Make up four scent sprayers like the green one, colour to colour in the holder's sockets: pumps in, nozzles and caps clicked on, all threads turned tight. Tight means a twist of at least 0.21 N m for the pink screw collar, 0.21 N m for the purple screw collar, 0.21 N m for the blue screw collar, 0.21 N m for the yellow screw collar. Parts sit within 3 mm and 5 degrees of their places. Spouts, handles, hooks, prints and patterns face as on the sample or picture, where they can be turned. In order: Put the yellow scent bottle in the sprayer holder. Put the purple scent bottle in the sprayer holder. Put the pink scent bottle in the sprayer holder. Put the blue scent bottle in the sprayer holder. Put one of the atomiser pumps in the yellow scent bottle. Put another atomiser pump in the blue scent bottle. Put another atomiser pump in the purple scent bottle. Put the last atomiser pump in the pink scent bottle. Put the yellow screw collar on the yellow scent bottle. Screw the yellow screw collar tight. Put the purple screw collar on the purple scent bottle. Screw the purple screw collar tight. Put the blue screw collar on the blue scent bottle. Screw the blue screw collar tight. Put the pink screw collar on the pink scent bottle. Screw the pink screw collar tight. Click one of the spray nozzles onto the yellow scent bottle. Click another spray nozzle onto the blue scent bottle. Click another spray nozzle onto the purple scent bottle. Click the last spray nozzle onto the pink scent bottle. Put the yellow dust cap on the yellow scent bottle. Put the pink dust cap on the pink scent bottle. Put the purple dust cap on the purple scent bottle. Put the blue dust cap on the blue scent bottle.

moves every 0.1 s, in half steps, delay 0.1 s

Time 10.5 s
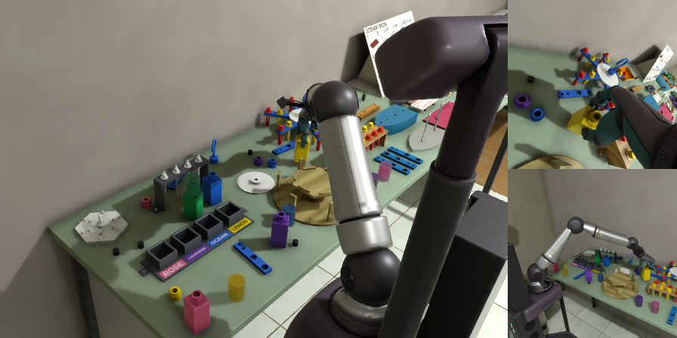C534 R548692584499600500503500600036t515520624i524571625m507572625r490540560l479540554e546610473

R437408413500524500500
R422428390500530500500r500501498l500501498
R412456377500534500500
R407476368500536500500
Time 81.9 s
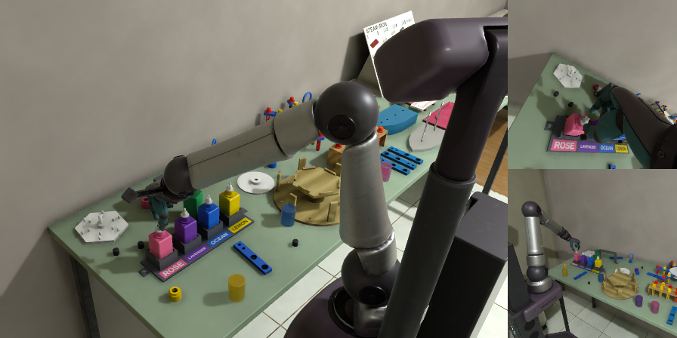C534 R453685466497600504451495587013t515528625i515567626m506544569r490542560l478541555e541586418

Rm500500505r500500504l500500503
Rr500500502l500500502
Ri500499500m500500502r500500502
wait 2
Rt500499500i500502500
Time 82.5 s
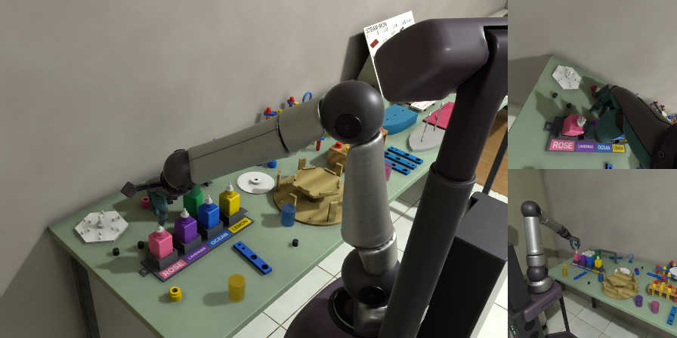C534 R453683466497600504451495587011t515528624i515566626m507544574r490541566l478539559e542586418

Rt499491502i500512502m499501512
Rt499476502i501525502m498511533
Rt500466500i504533500m497536547
Rt501468497i507526497m500554538l501500501
Ri507517497m502546520
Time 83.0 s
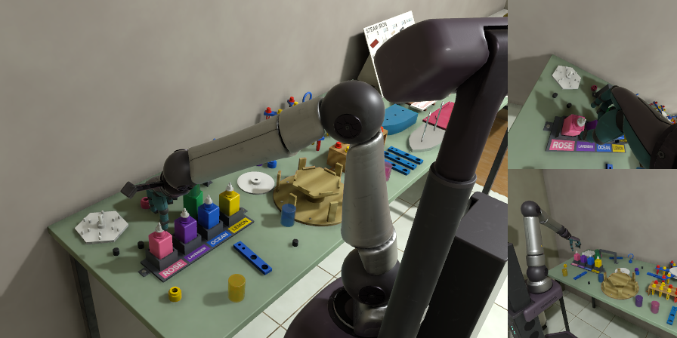C534 R453683466497600504451495587074t515497625i519598626m504574622r490541566l478539559e542586418

Ri505508498m502530503
Rt500497499m501515499
hold
R503494497499496502500t500511501i500488501m500488500
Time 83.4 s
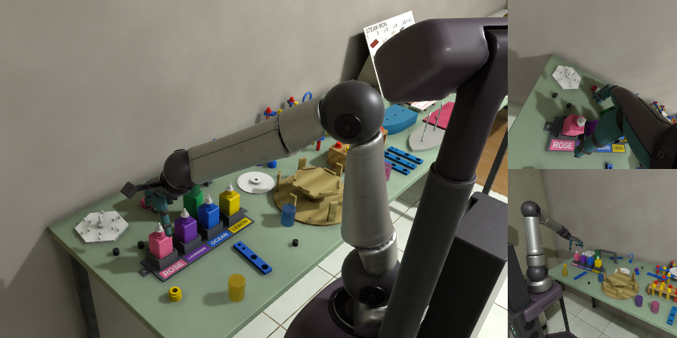C534 R453683466498600504451495587096t515488623i523604625m506604625r490541566l479539560e542586418

R506488492499488502500t500516501m500487500
R512482481498474499500t500515501i500489500m500488500
R518482466498454499500t500512500i500491499m500488500
R524484454496438498500t500514500i500490499m500488500
